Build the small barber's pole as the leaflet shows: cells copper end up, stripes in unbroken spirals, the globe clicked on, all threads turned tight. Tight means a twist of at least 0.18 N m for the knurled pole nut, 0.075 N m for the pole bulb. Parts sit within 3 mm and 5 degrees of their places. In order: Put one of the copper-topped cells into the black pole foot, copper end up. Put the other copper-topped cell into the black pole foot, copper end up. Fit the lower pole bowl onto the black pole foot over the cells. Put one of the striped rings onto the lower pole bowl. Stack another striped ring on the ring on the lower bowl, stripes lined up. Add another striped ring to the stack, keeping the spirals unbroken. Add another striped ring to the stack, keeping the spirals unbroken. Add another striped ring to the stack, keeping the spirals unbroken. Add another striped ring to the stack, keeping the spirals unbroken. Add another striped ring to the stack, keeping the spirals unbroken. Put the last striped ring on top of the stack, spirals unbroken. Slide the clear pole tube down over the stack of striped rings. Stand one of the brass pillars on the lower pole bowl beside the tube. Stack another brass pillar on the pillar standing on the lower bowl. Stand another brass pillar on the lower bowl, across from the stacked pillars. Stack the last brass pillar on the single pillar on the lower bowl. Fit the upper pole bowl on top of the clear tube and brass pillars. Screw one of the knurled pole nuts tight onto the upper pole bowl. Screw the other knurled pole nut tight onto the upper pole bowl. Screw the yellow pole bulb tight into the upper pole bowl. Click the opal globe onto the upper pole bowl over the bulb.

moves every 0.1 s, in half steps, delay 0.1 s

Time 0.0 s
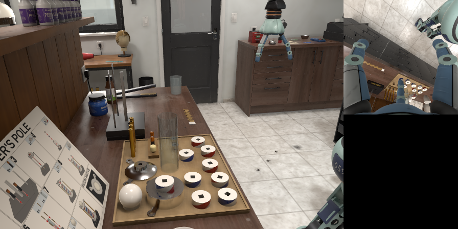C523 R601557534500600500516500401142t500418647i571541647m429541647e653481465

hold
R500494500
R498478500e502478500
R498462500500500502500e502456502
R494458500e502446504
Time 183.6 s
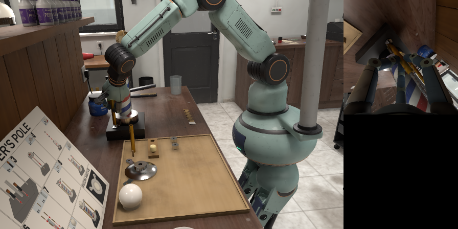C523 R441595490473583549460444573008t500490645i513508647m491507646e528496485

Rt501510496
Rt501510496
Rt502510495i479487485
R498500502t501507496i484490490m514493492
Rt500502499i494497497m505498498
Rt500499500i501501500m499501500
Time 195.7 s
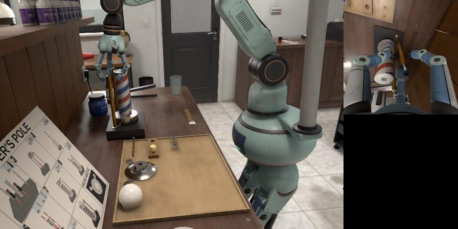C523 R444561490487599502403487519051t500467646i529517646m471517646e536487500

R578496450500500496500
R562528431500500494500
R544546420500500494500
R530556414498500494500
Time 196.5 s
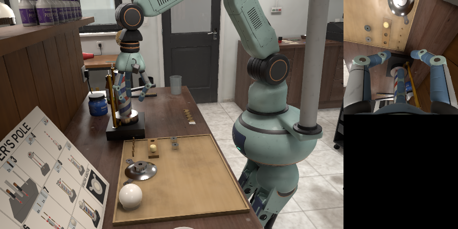C523 R464575459494600501402494519051t500467646i529517646m471517646e545482490

R520562415
R520562415498500496500
R522562413498500494500
R516564423498500496500
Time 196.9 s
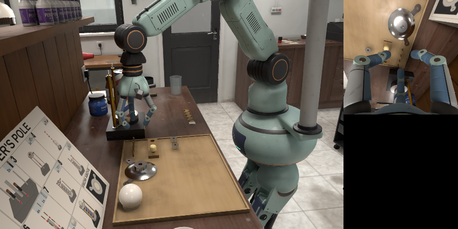C523 R469589440498600501402498519051t500467646i529517646m471517646e539488481

R513574435498500498500
R512576455498500498500
R505564480
R500544494
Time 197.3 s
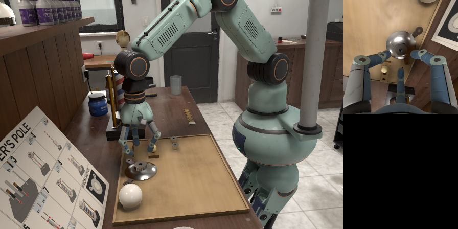C523 R472605428500600500402500519051t500467646i529517646m471517646e534497471

R500518500
hold
hold
hold
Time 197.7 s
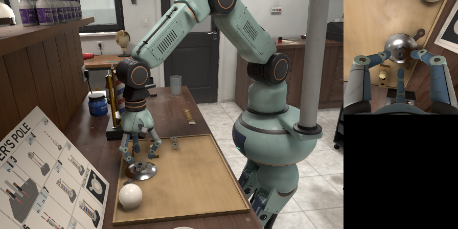C523 R472609427500600500402500519051t500467646i529517646m471517646e532499470

R498518500
R498534500
R498542500
R500536500
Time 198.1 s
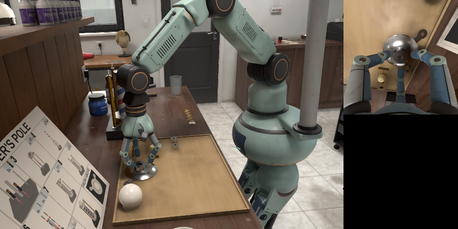C523 R471613427500600500402500519051t500467646i529517646m471517646e531501469

R500522500
hold
hold
R500500500
Rt500504500i496498500m503498500
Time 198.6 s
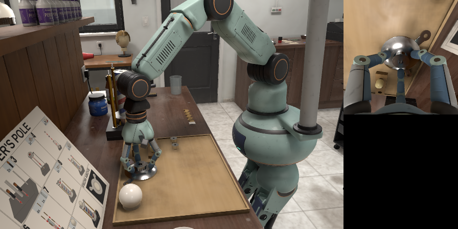C523 R471617427500600500402500519051t500467646i529517646m471517646e529503468

hold
Rt500504500i496498500m503498500
R500500500500500498500t500504500i496498500m503498500
Rt500504500i496498500m503498500
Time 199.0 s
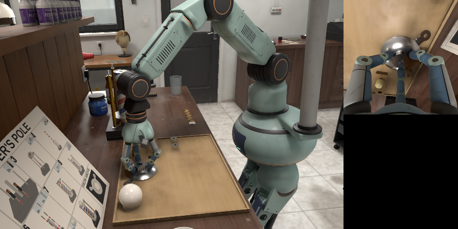C523 R471617427500600500402500519043t500471646i526515646m474515646e529503468

Rt500504500i496498500m503498500
Rt500504500i496497500m504498500
Rt500499500i496497500
Ri496497500m504498500
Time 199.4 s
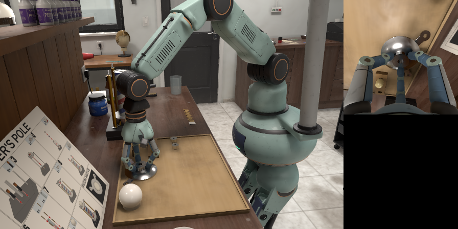C523 R471617427500600499402501519036t500475647i523514647m477513646e529503468

Ri495497500
Ri495497499m499500500
Rt500506498i492495496m507496497
Rt500518493i477487488m521488489
Rt500527487i467481477m533481478
R502500502t500529484i464479473m535480474
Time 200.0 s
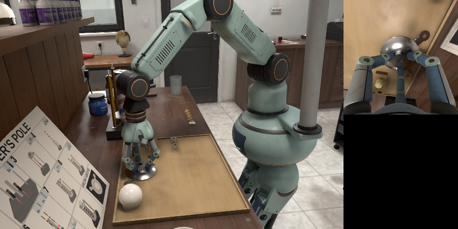C523 R471617427500600499402501519032t500475646i520512646m480512646e529503468

R502484502m534480475
R500462500t500526486i468480477m531481478
R498436500t500521490i474483483m526484484
R498416504
